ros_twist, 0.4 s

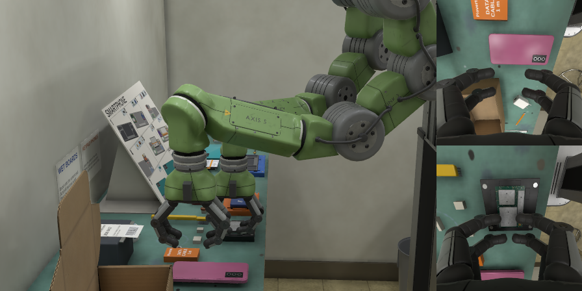R 369 78 17, 0 0 -100, -100 0 0, 21, tips 18 -19 131, 18 18 131, -18 12 128, -18 -12 128. L 433 297 89, 0 0 -100, -100 1 0, 45, tips 18 31 131, 18 -30 131, -18 -30 131, -18 30 131. Base. Camera 286 1303 564, 9 -96 -27, -100 -9 -2

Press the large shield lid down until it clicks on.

right_twist: {linear: {x: -0.001, y: -0.001, z: -0.003}, angular: {x: 0.00, y: 0.00, z: 0.00}}
right_gripper: {position: 0.024}
right_thumb: {thumb_x: 0.000, thumb_y: -0.013, thumb_z: 0.004}
right_index: {index_x: 0.000, index_y: 0.016, index_z: 0.005}
right_middle: {middle_x: 0.000, middle_y: 0.005, middle_z: 0.000}
right_ring: {ring_x: 0.000, ring_y: -0.006, ring_z: 0.000}
left_twist: {linear: {x: 0.000, y: 0.000, z: 0.000}, angular: {x: 0.00, y: 0.00, z: 0.00}}
left_gripper: {position: 0.045}
left_thumb: {thumb_x: 0.000, thumb_y: 0.000, thumb_z: 0.000}
left_index: {index_x: 0.000, index_y: 0.000, index_z: 0.000}
left_middle: {middle_x: 0.000, middle_y: 0.000, middle_z: 0.000}
left_ring: {ring_x: 0.000, ring_y: 0.000, ring_z: 0.000}
cmd_vel: {linear: {x: 0.000, y: 0.000}, angular: {z: 0.000}}
